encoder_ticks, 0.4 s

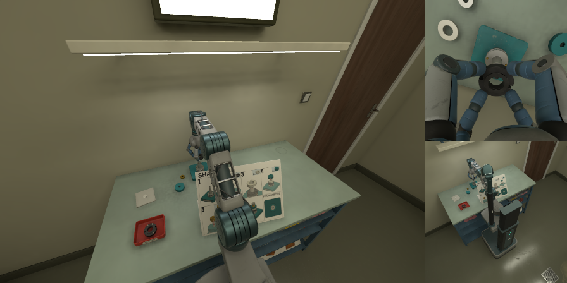R joints 3 -4 40 59 2 81 -66, 711 -5 152, 0 -1 -100, 42 91 0, 50, tips 0 -34 156, 35 0 157, 0 35 157, -34 0 157. Torso joints 586. Base. Camera 24 135 727, 79 -26 -56, -32 -95 0
2087,1998,2507,2719,2070,2966,1297,50,0,-34,156,35,0,157,0,35,157,-34,0,157,586,0,0,2048

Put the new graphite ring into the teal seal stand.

2087,1998,2510,2723,2067,2959,1300,35,0,-26,153,21,0,151,0,20,152,-21,0,151,586,0,0,2048
